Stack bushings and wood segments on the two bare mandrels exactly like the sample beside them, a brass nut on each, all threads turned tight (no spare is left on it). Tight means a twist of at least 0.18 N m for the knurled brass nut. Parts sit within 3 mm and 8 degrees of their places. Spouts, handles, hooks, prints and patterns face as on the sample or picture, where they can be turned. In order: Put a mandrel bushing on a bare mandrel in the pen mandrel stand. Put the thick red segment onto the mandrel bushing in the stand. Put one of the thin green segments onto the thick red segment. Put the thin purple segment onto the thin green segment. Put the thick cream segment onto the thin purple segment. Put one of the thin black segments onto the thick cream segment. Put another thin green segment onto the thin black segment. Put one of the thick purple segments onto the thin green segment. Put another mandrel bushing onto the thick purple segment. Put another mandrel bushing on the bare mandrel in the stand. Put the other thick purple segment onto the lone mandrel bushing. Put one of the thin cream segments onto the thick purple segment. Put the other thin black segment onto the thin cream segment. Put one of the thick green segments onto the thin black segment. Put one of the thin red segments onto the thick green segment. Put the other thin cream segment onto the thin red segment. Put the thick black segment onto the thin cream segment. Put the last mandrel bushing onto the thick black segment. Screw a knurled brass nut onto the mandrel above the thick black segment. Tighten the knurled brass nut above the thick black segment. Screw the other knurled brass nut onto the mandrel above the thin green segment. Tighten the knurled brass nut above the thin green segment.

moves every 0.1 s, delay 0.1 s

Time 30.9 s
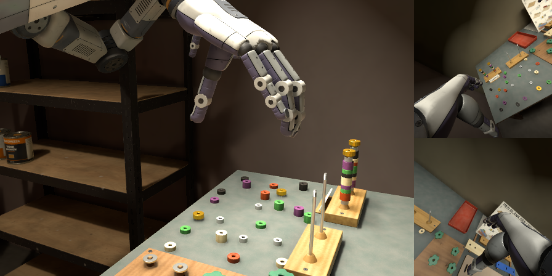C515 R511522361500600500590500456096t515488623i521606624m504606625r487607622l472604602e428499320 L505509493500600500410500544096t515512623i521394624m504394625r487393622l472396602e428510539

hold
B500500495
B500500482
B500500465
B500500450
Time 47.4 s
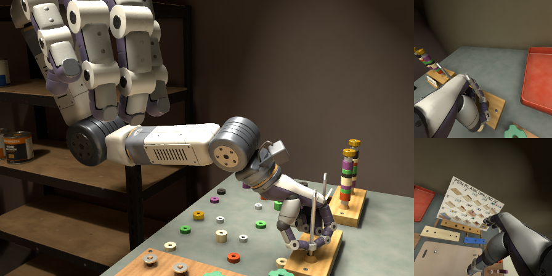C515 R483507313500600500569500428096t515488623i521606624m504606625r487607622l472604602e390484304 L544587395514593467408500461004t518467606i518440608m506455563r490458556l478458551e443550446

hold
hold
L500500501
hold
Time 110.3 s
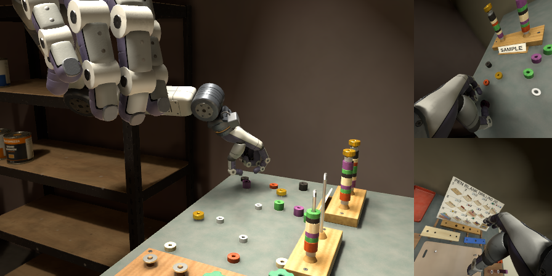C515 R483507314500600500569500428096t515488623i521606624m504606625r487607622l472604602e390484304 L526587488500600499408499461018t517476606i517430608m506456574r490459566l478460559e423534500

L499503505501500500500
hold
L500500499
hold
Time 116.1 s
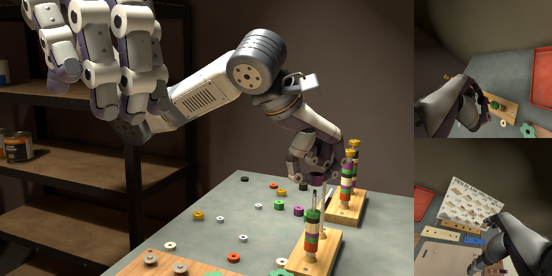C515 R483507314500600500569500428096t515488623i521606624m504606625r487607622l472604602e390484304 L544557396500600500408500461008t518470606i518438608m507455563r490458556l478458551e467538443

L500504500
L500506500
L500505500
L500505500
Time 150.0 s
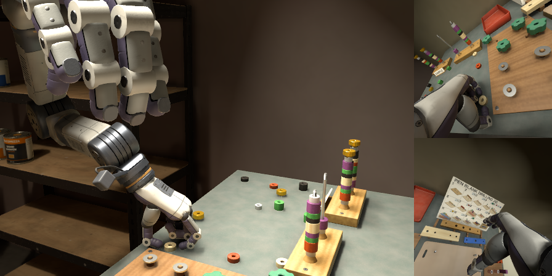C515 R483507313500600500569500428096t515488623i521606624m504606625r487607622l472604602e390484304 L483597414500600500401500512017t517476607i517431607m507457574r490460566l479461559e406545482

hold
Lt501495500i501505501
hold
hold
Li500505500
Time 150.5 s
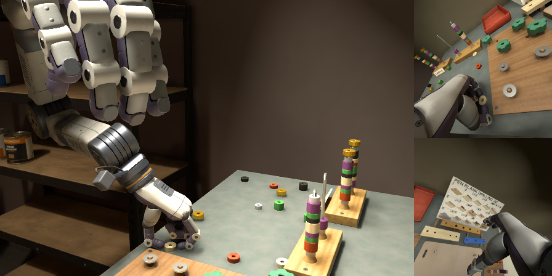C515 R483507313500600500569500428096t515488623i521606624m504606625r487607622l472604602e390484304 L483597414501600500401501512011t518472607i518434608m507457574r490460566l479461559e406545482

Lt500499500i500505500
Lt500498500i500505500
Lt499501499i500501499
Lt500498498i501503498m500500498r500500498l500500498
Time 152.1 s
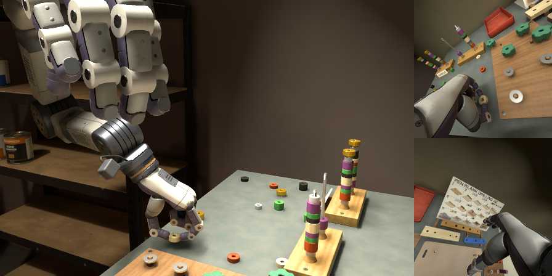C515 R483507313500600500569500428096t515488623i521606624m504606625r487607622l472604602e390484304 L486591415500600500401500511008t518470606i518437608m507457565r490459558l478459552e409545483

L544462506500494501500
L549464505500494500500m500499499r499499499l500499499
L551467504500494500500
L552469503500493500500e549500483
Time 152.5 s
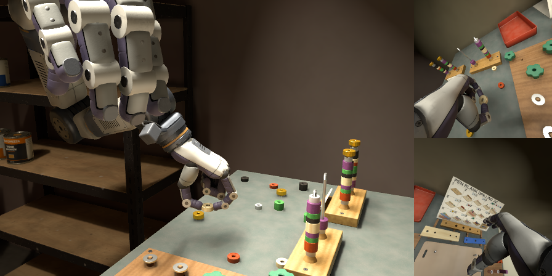C515 R483507313500600500569500428096t515488623i521606624m504606625r487607622l472604602e390484304 L503576417500600500400500504008t518470606i518437608m507455563r490458556l478458551e422547479

L553471502500493500500
L554473501501493499500
L555475500501493499500
L555477499500493500500
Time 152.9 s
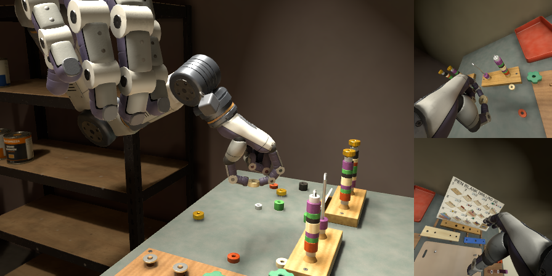C515 R483507314500600500569500428096t515488623i521606624m504606625r487607622l472604602e390484304 L524565418500600500400500494008t518470606i518437608m507455563r490458556l478458551e441546472

L556480498500494500500
L555483497500494500500
L547489497500495499500
L535497497
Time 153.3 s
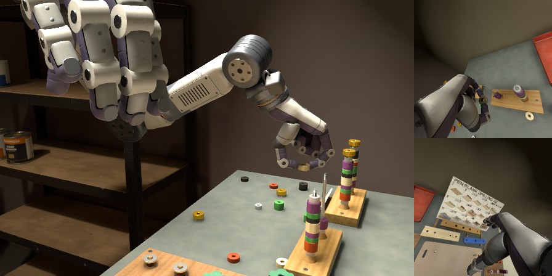C515 R483507313500600500569500428096t515488623i521606624m504606625r487607622l472604602e390484304 L546558417499600500401499485008t518470606i518437608m507455563r490458556l478458551e459541462

L521502498500498499500
hold
hold
L499500500
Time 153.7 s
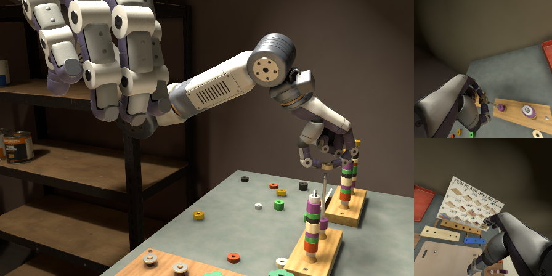C515 R483507313500600500569500428096t515488623i521606624m504606625r487607622l472604602e390484304 L554558416500600500401500483008t518470606i518437608m507455563r490458556l478458551e465538457

hold
hold
L500503500
L500505499
L500506499
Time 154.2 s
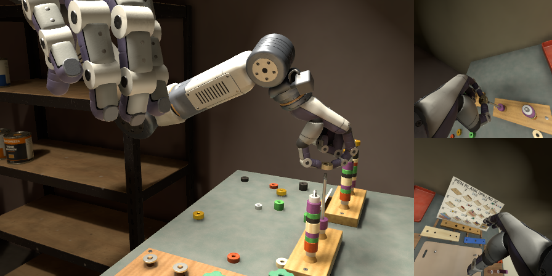C515 R483507313500600500569500428096t515488623i521606624m504606625r487607622l472604602e390484304 L554558416500600500401500483008t518470606i518437608m507455563r490458556l478458551e465538457

L500505500
L500505500
L500505500
L500508500
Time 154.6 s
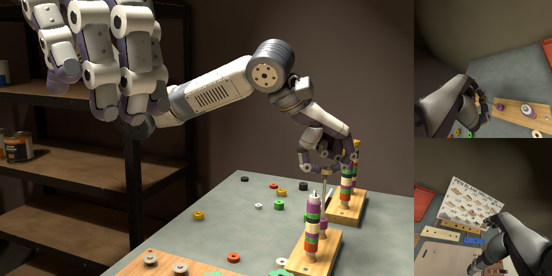C515 R483507313500600500569500428096t515488623i521606624m504606625r487607622l472604602e390484304 L554560416500600500401500483008t518470606i518437608m507455563r490458556l478458551e464538457

L500512501499500500500
L500516501494500499500
L500519501489500498500
L499522501484500497500
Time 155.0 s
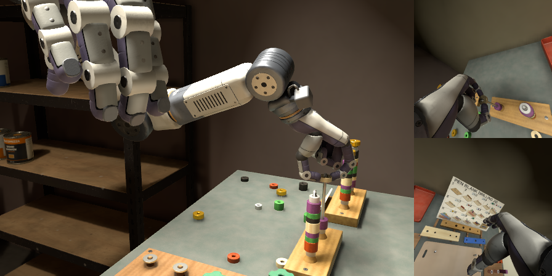C515 R483507313500600500569500428096t515488623i521606624m504606625r487607622l472604602e390484304 L554564416500600497401500483008t518470606i518437608m507455563r490458556l478458551e463540458

L500525501481500496500
L500526501481500496500
L500526500483500497500
L500524500489500498500
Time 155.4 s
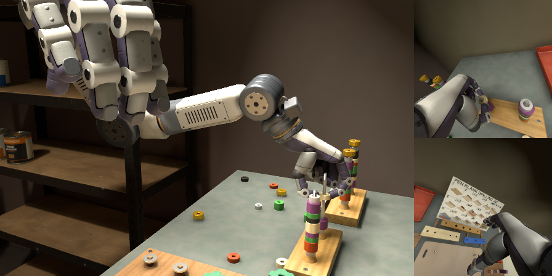C515 R483507314500600500569500428096t515488623i521606624m504606625r487607622l472604602e390484304 L554574415504596474401500483008t518470606i518437608m507455563r490458556l478458551e454544460

L500523500
L500515500
hold
hold
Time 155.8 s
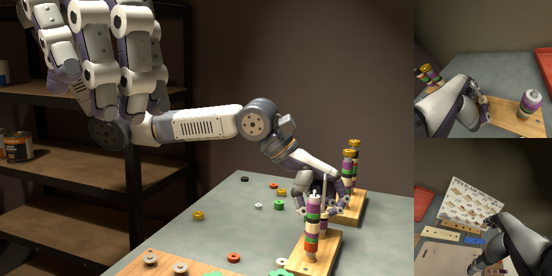C515 R483507313500600500569500428096t515488623i521606624m504606625r487607622l472604602e390484304 L554582415506593464401500483008t518470606i518437608m507455563r490458556l478458551e450546461

hold
Lt500498499i500503499
Lt499500500i500501500
Lt500502500i500498500
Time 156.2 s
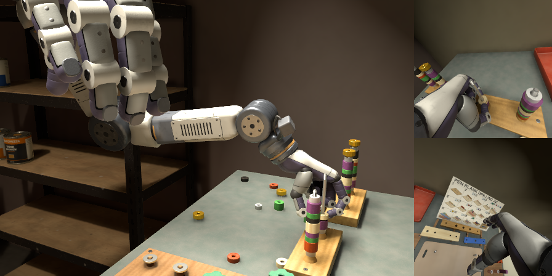C515 R483507313500600500569500428096t515488623i521606624m504606625r487607622l472604602e390484304 L554582415506593465401500483008t518470606i518437608m507455563r490458556l478458551e450546461

Lt500505501i500496500
Lt500507500i500493499m500501503r500501502l500501501
Li499494500m500501507r500502506l501503503
Lt499502500i499497500m500502507r500500505l501502506
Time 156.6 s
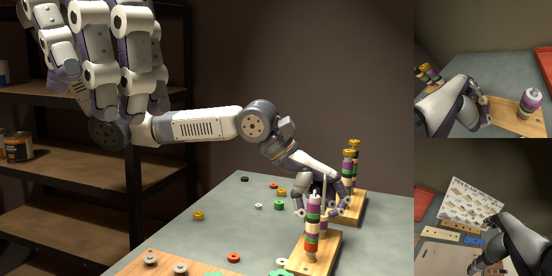C515 R483507313500600500569500428096t515488623i521606624m504606625r487607622l472604602e390484304 L554582415506593465401500483015t518474607i518433608m507455563r490458556l478458551e450546461

Lt499500500m500501507r500501503l501501504
Lm499500505r500500502l500500502
L500500501r500500502l500500502
L499500506r500500502
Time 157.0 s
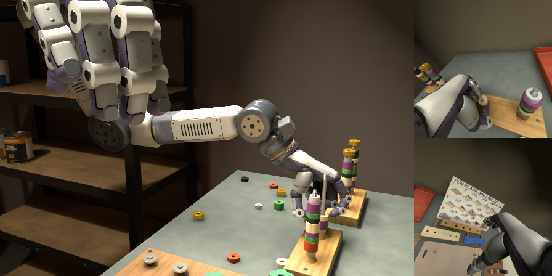C515 R483507313500600500569500428096t515488623i521606624m504606625r487607622l472604602e390484304 L554582415506593465401500483018t517476607i517430608m507457572r490459561l478460556e450546461

L497499515501500500500m500500501r500500502
L493499528505500501500r500500502l500500502e495497522
L488499541509500502500r500500502
L485500551513500502500r500500502
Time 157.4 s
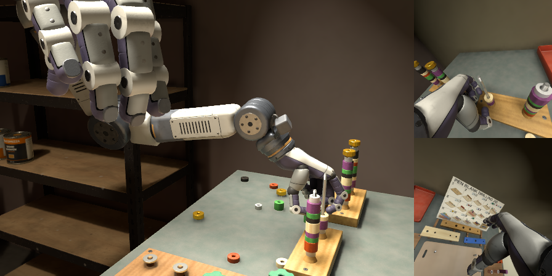C515 R483507313500600500569500428096t515488623i521606624m504606625r487607622l472604602e390484304 L552582420506594467401500483018t517476607i517430608m506457574r490459564l478460558e449545465

L483501554514500502500l501500501
L482502556513500503500
L482503556512500503500l501501501
L482504557510500502500
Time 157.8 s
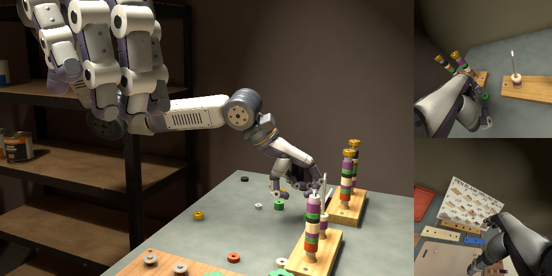C515 R483507314500600500569500428096t515488623i521606624m504606625r487607622l472604602e390484304 L546583442503599484401500483018t517476607i517430608m506457574r490459566l479460559e444543478

L481505557508500501500
L481504558507500501500
L481504557505500501500
L481505557504500501500
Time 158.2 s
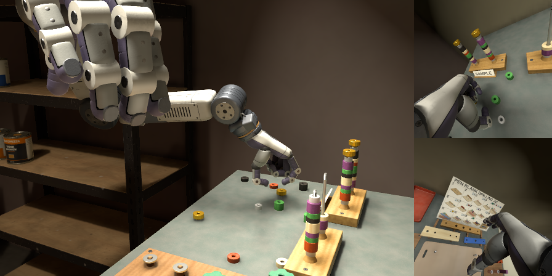C515 R483507313500600500569500428096t515488623i521606624m504606625r487607622l472604602e390484304 L539584465501600496401500483018t517476607i517430608m506457574r490459566l479461560e435539490

L481507558
L481508557e477483526
L481509556501500500500
L484508548
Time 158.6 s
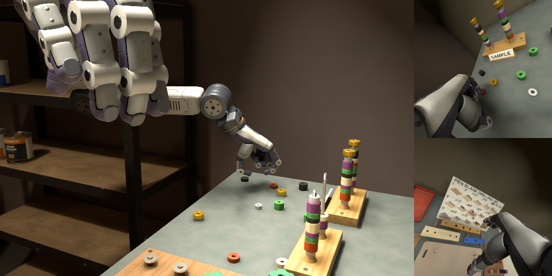C515 R483507313500600500569500428096t515488623i521606624m504606625r487607622l472604602e390484304 L531587488500600499401500483018t517476607i517430608m506457574r490459566l479461560e426533500

L488509536
L493508521
hold
hold
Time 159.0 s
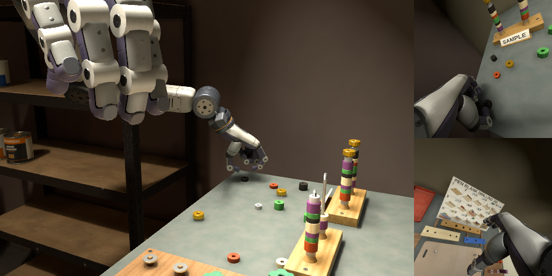C515 R483507314500600500569500428096t515488623i521606624m504606625r487607622l472604602e391484304 L526590503500600500401500483018t517476607i517430608m506457574r490459566l479461560e421529506

hold
hold
hold
L500506500
L500512500
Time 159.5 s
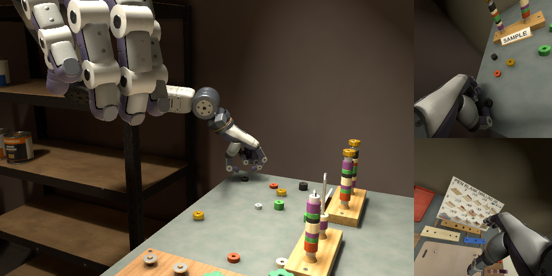C515 R483507313500600500569500428096t515488623i521606624m504606625r487607622l472604602e391484304 L526590503500600500401500483018t517476607i517430608m506457574r490459566l479461560e420529506

L500515500
L500513500
L500510500
L500508500
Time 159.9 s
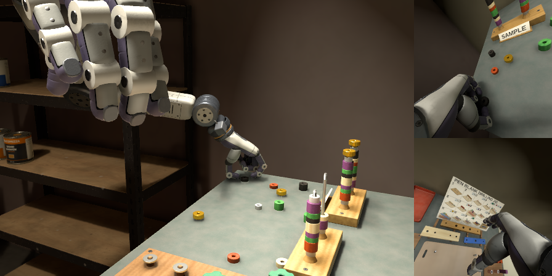C515 R483507313500600500569500428096t515488623i521606624m504606625r487607622l472604602e391484304 L526596503500600500401500483018t517476607i517430608m506457574r490459566l479461560e421530504

hold
hold
Lt501495499i501505500
hold
Lt501495500
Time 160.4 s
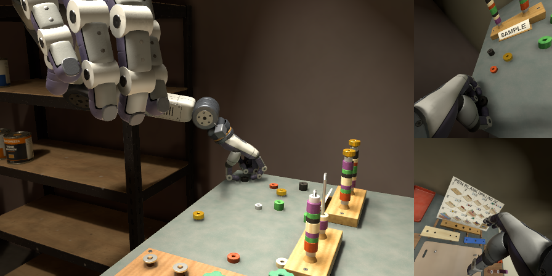C515 R483507313500600500569500428096t515488623i521606624m504606625r487607622l472604602e391484304 L526597503500600500401500483017t517476607i517431607m506457574r490459566l479461560e421531504

Li500505500
hold
Lt500498500i500504500
Lt500501499i500501499l500500499
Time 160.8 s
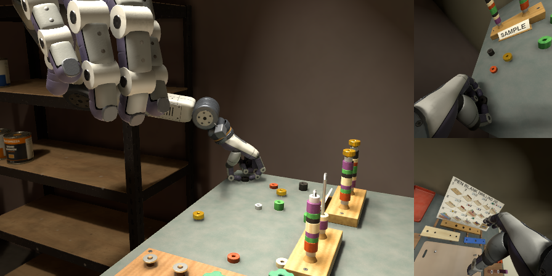C515 R483507313500600500569500428096t515488623i521606624m504606625r487607622l472604602e391484304 L526597503500600500401500483010t517471607i518436608m506457574r490459566l479461560e421531504

Lt500499498i501503498m500500497r500500497l500500498
Lt500498498l501500497
Lt500496499i500504499m500500497r500500497
Lm500500497r500500497l501499497
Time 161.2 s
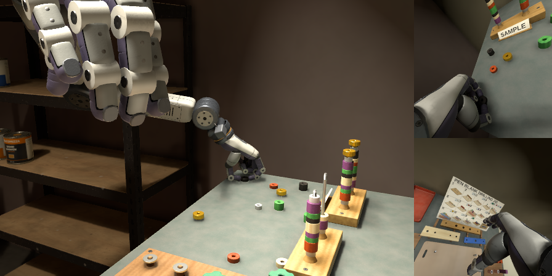C515 R483507313500600500569500428096t515488623i521606624m504606625r487607622l472604602e391484304 L526597503500600500401500483009t517471605i518437606m506457572r490459564l479461558e421531504

Lm500500497
Lt501497499i501505499m500500497r500500497l500500498
Lm500500497r500500497l500500498
L500499500m500500497l500500498
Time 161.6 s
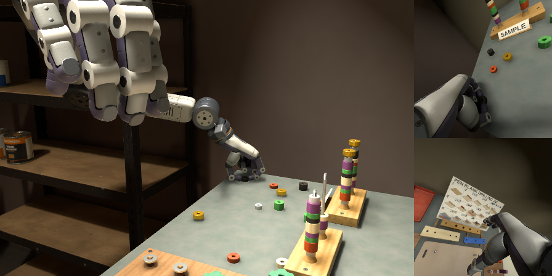C515 R483507313500600500569500428096t515488623i521606624m504606625r487607622l472604602e391484304 L526597503500600500401500483008t517470606i518437607m506457568r490459561l479460555e421531504

L501495499
L502489494t500497498m500500497r500499498l500499498
L505482486
L508478475
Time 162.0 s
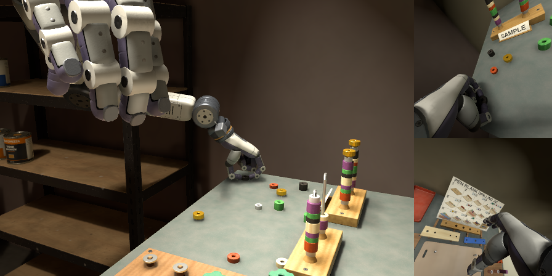C515 R483507314500600500569500428096t515488623i521606624m504606625r487607622l472604602e391484304 L526595502500600500401500483008t518470606i518437608m506457565r490459558l479460553e421531504

L512474463m500499499r500499499l500499499
L515473455
L516474451
L516477451m500499500r499499499l500499499
